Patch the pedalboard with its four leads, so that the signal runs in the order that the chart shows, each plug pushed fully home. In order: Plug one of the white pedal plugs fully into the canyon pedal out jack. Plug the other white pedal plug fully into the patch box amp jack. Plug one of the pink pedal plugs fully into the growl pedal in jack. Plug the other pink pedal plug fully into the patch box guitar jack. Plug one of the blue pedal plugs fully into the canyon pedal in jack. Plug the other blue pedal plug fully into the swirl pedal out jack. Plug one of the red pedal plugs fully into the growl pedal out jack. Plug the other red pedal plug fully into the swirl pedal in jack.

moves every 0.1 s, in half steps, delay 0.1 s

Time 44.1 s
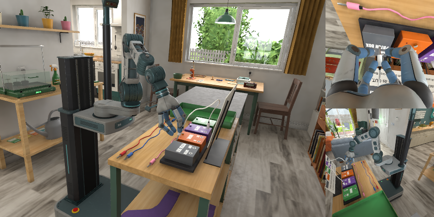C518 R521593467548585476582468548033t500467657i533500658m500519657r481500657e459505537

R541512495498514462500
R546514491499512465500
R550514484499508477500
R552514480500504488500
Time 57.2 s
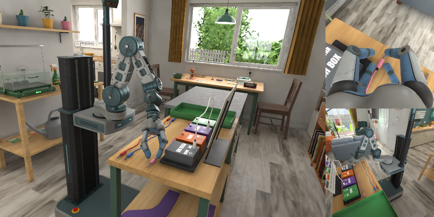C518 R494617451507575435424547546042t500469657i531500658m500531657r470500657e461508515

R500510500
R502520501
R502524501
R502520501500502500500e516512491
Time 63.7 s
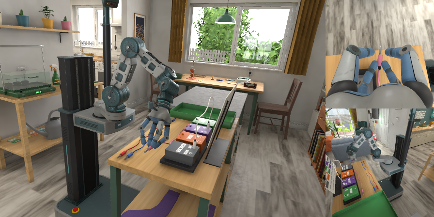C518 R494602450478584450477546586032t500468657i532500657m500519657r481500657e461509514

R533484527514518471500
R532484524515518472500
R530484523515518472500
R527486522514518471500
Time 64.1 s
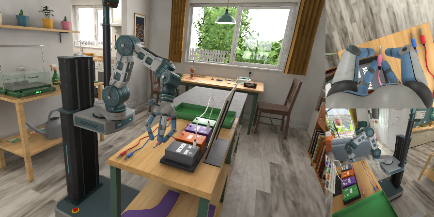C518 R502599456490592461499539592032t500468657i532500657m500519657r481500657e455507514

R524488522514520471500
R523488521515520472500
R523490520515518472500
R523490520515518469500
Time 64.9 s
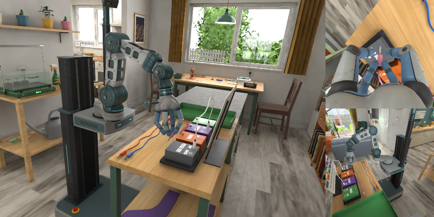C518 R514594466523595478537513592032t500468657i532500657m500519657r481500657e441505516

R519494519514516471500
R521496520515516469500
R521498520516518470500
R523500520515518472500
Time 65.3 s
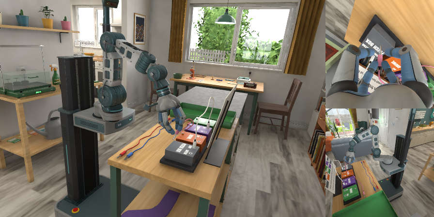C518 R519593471541590483550493586032t500468657i532500657m500519657r481500657e436505517

R525502521514518471500
R525502521514518471500
R527502522514518471500
R531506522514518471500
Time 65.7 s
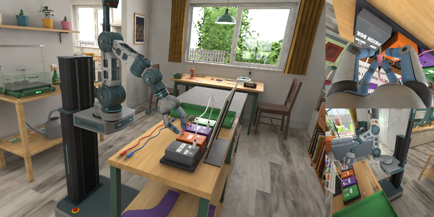C518 R525593475557581485558473577032t500468657i532500657m500519657r481500657e435505518

R538508523513518473500
R545510518513518473500
R551512514513516473500
R554514505507510483500
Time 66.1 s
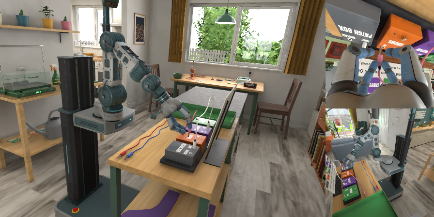C518 R534595479571569484560454565032t500468657i532500657m500519657r481500657e441505517

R556512498501504494500
R536508497
hold
R498498499
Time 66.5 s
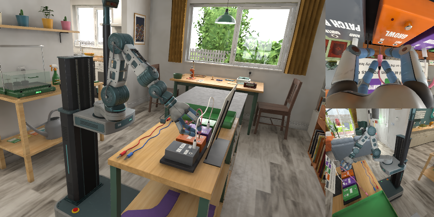C518 R544597479574565483560449562032t500468657i532500657m500519657r481500657e448506515

hold
hold
R500506500
R500510500
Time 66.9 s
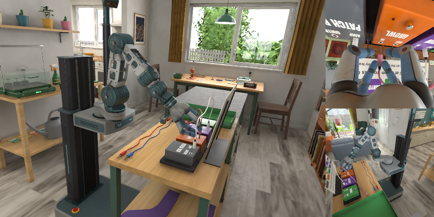C518 R543597479574565482560449562032t500468657i532500657m500519657r481500657e448506514

R500512500
R500512500
R500514500
R500514500
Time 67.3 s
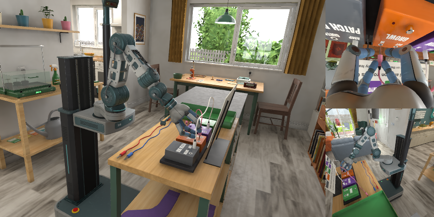C518 R544600479574565482560449562032t500468657i532500657m500519657r481500657e451506513

hold
R499502502
hold
R500500500
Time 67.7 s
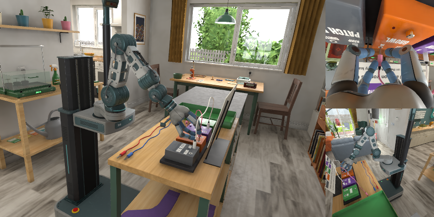C518 R544601479574565482560449562032t500468657i532500657m500519657r481500657e451507513

R500502500
R500508500
R500514500
R500516500
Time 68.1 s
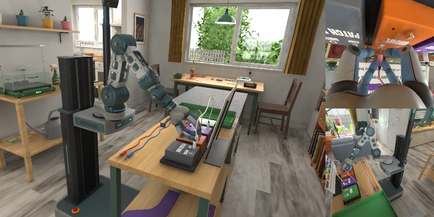C518 R544602479574565482560449562032t500468657i532500657m500519657r481500657e452507512

R498516499
R500514500502500501500
hold
Ri501500501
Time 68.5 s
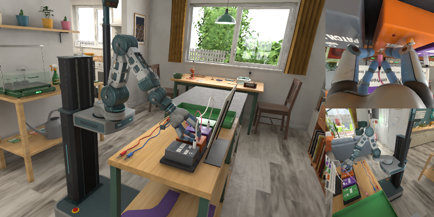C518 R544604479574565483559449562033t500468657i532500657m500519657r481500657e454507511

hold
Ri502500502
Rt500502500i499500502m500507499r493500499
Ri498500502
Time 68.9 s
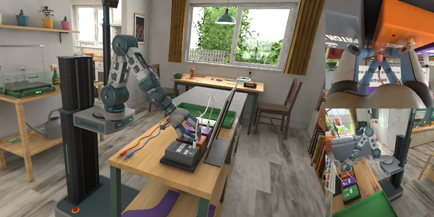C518 R544604479574565483559449562033t500468657i531500658m500520657r480500657e454507511

R500502500i498500501m500507499r493500499
Ri501500501m500508499r493500499
Ri503500500m500506501r493500501
Ri505500498m500503501r496500501
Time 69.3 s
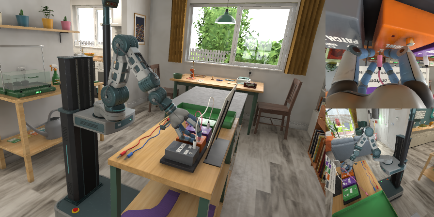C518 R544605479574565483560449562041t500470657i529500658m500529656r472500656e454507511

Ri507500498r499500501
Ri507500498
Ri506500499
Ri504500501
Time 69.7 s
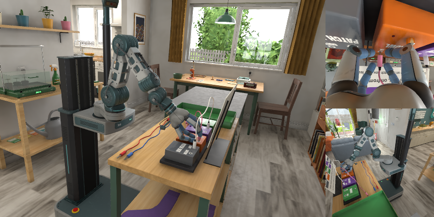C518 R544605479574565483560449562041t500470657i533500655m500530657r470500657e454507511

Ri499500502
Ri493500501
Ri493500501
R503496499501500503500i493500501
R508478498505502512500i500500501
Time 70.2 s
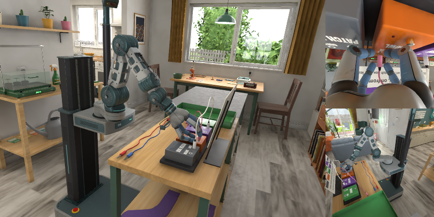C518 R544605479573566483560449562041t500470657i526500657m500530657r471500657e454507511

R514462496509504521500i503500501m500500501r499500501
R517456498510506524500i504500501
R514460499509506521500i503500500
R507478499505502512500
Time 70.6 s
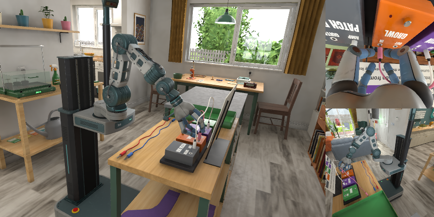C518 R546597479563576485569454557041t500470657i529500658m500530657r470500657e452506515

R503492499502500505500
hold
hold
Rm500501500
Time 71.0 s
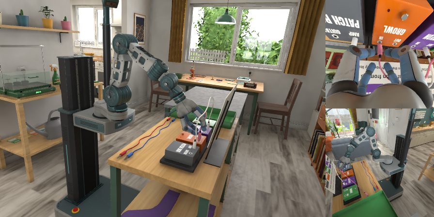C518 R547596479559579486571457556041t500470657i530500657m500530658r469500658e453506515

hold
Rt500510503i493500501m500493501r507500501
hold
Rt500511502i493500501m500493501r507500501
Rt500514498i493500501m500493501r507500501
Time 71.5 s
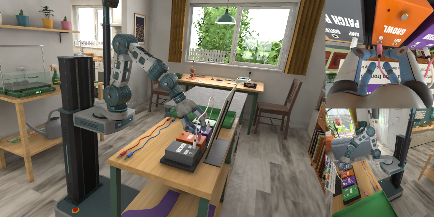C518 R547596479560579486571457556028t500478660i525500658m500525659r475500659e453506515

Rt500511497i493500500m500493500r507500500
Ri493500500m500493500r507500500
Rt500503498i492500499m500491499r509500499
Rt500504498i491500499m500491499r509500499
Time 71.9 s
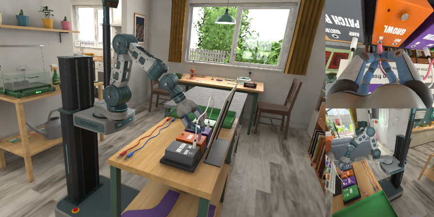C518 R546596479560579486571457556009t500489658i517500659m500517659r482500659e453506515

Rt500505498
Rt500503499m500496499
Rt500501499i495500498
Ri493500496
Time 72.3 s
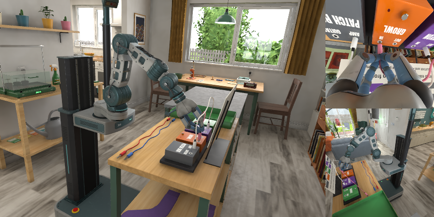C518 R546595479560579486571456556004t500490657i512500659m500513659r486500660e453506515

Rt500501500i490500495
R500504500t500501500i489500494
R498510499i492500496
R497516501i494500497
R499522502500500500500i495500497
R500526500
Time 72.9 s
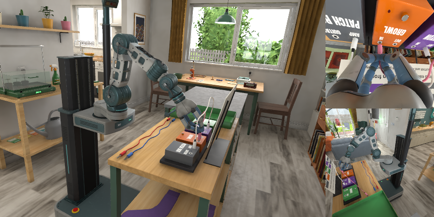C518 R546596479560578486570456556004t500491657i509500657m500513659r486500660e453506515

R499532502i498500499
R502536501t500499501i500500501
R502532501i502500502
R500526500i505500504
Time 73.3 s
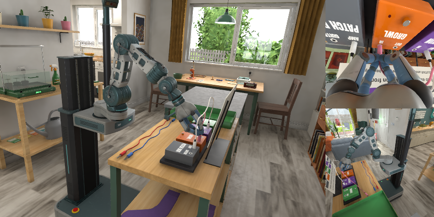C518 R546600479561578486570456556006t500489658i507500656m500513659r486500660e455507514

Rt500502499i506500504
Ri507500504
Ri509500505
Ri510500506
R501518498i511500506
R501506498i512500506
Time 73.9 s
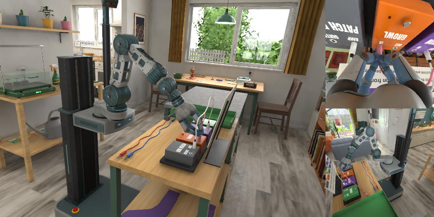C518 R546600479561578486570455556007t500488659i507500656m500514660r485500660e455507514

R502498501i514500506
R502496501i515500506
Ri514500506
R502498501
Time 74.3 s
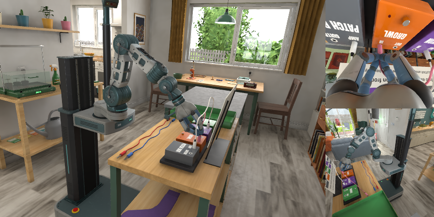C518 R546599479560579486570456556006t500488659i512500658m500513659r486500660e454507515

Ri500500501
R500498500i491500496
Ri489500495
R500498500t500490499i503500496m500509498r492500497
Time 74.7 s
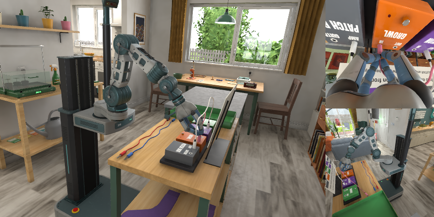C518 R546599479560579486571456556005t500489658i515500660m500513659r487500660e454507515

Rt500484500i517500498m500521497r480500496
R499496502t500482500m500523496r478500495
R497498501m500513499r487500499
Rm500503501r497500501
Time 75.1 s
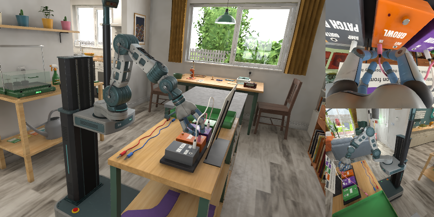C518 R546598479560579486570456556039t500473658i528500658m500531656r469500656e454506515

Rr502500502
R496496500m500498501
R487486502
R477472505
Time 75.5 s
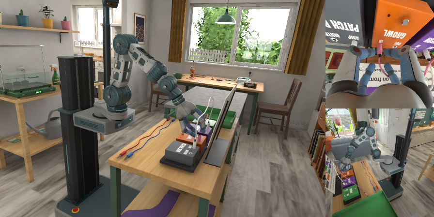C518 R545598479560579486570456556042t500470658i531500658m500531657r469500657e452506516

R466456509
R460452524505506503500e438494526
R455462549517516507500
R461476568524524511500
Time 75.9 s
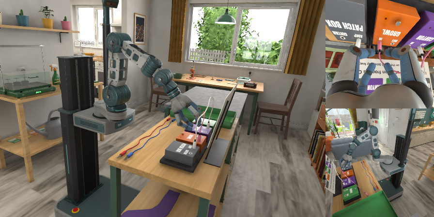C518 R538589483559580486573455552042t500470658i531500658m500531657r469500657e440505521

R476486578526526512500
R489494578526526514500
R497498573527526513500
R501500569526528512500
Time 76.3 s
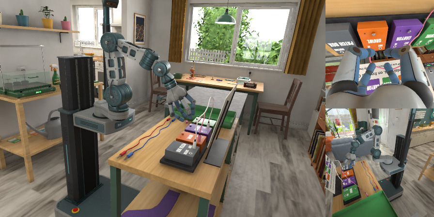C518 R533586499550586491584454528042t500470658i531500658m500531657r469500657e436506528

R505502566526526512500
R507502563527526513500
R506504560527526513500
R509504559526526512500
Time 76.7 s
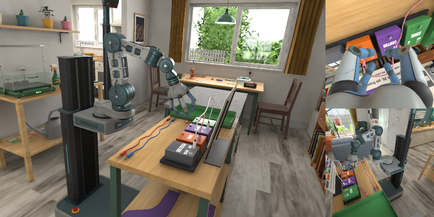C518 R533586513541591499591459501042t500470658i531500658m500531657r469500657e440505530

R510504558524526511500
R512506554526526512500
R510506553526526512500
R511506551526526510500
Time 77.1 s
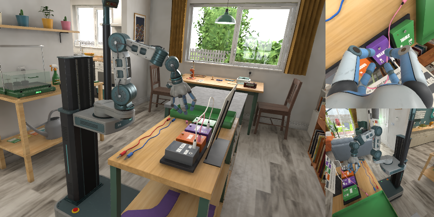C518 R535588526534594509592469475042t500470658i531500658m500531657r469500657e446505531

R511508551526526510500
R513508551526526510500
R513510551526526512500
R512512550526526512500
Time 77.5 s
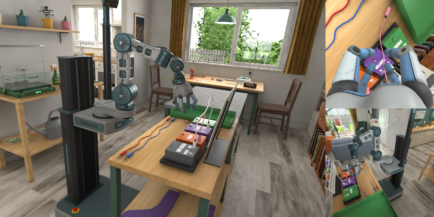C518 R538589538529593521586483452042t500470658i531500658m500531657r469500657e453505532

R513512548525526509500
R514512549525526509500
R513514551526526510500
R511512538521520507500
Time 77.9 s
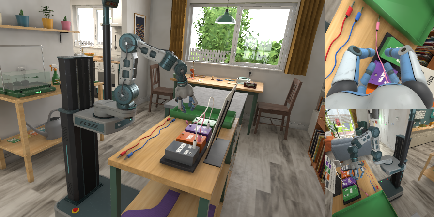C518 R541592549527591532575501434042t500470658i531500658m500531657r469500657e459505533

R505506516510508503500
hold
hold
R500500500
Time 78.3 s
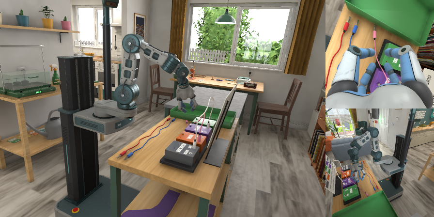C518 R542593553527589537571507430042t500470658i531500658m500531657r469500657e461505533

R500500504502500501500t500505500i495500500m500495500r505500500
R504500530507502504500
R511502556514506508500t500501500i499500500m500499500r501500500
R514510571518508512500t500507497i490500496m500490496r510500496
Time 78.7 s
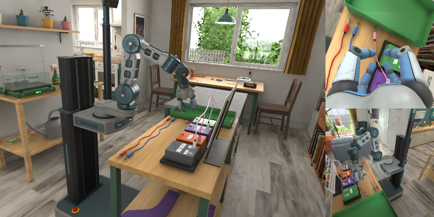C518 R542593557526588540570511429034t500474658i527500658m500527657r473500657e464506534

R513520576524508515500t500501500i498500500m500498500r502500500
R513532568526510514500
R511548559526510514500m500503502r497500502
R510564544526510514500
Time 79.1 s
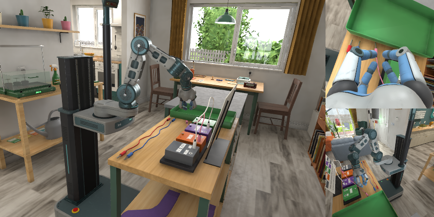C518 R545599573520583553563531428030t500475657i524500657m500524657r476500657e476509535

R509576530523508512500
R505574516516506509500
R501562507509504505500
R497536501
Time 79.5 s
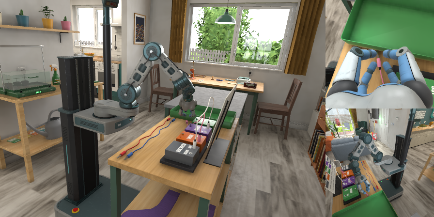C518 R547614579516576563556546431031t500475658i525500657m500525658r475500658e491516532

hold
hold
hold
R501510498500504500500
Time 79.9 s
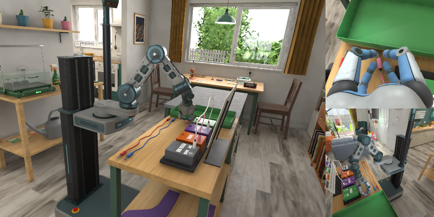C518 R546616579516575564555547431031t500475658i525500657m500525658r475500658e491516532

R500522496500510500500
R499526497
R498524499
R500520500
